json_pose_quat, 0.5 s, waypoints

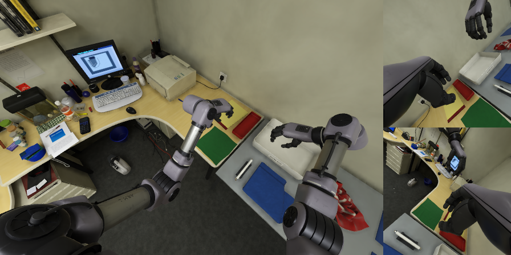R 665 -138 492, 1 10 -99, 10 99 10, 33, tips 15 23 124, 23 71 125, 5 71 125, -13 71 122, -33 71 109. L 647 129 501, 26 -15 -95, -82 50 -30, 32, tips 15 -23 124, 23 -70 125, 5 -70 125, -13 -71 122, -33 -71 109. Base. Camera 217 38 1074, 44 29 -85, 55 -84 0
{"right": {"position": [0.665, -0.138, 0.492], "rotation": [0.001, 0.052, 0.997, 0.051], "gripper": 0.033, "thumb": [0.015, 0.023, 0.124], "index": [0.023, 0.071, 0.125], "middle": [0.005, 0.071, 0.125], "ring": [-0.013, 0.071, 0.122], "little": [-0.033, 0.071, 0.109]}, "left": {"position": [0.647, 0.129, 0.501], "rotation": [0.074, -0.484, 0.862, -0.131], "gripper": 0.032, "thumb": [0.015, -0.023, 0.124], "index": [0.023, -0.070, 0.125], "middle": [0.005, -0.070, 0.125], "ring": [-0.013, -0.071, 0.122], "little": [-0.033, -0.071, 0.109]}, "base": [0.000, 0.000, 0.000]}

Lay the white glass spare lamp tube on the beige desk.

{"right": {"position": [0.666, -0.139, 0.492], "rotation": [0.002, 0.053, 0.997, 0.051], "gripper": 0.032, "index": [0.022, 0.071, 0.125]}, "left": {"position": [0.647, 0.128, 0.501], "rotation": [0.075, -0.485, 0.862, -0.130], "index": [0.022, -0.070, 0.126], "ring": [-0.013, -0.070, 0.122]}, "base": [-0.002, 0.001, 0.012]}
